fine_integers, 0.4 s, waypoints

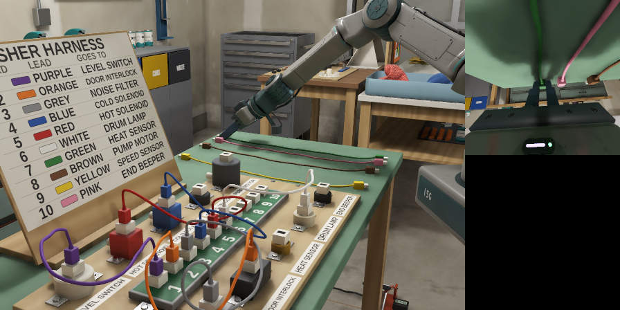R 556 -590 19, 64 -37 -67, 51 86 1, 13. Base. Camera 672 871 417, -9 -95 -30, -100 9 0
55646,-59015,1882,6117,22392,-2619,1287,0,0,0

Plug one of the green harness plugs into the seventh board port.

55626,-58993,2627,6184,22405,-2615,0,68,-2,2
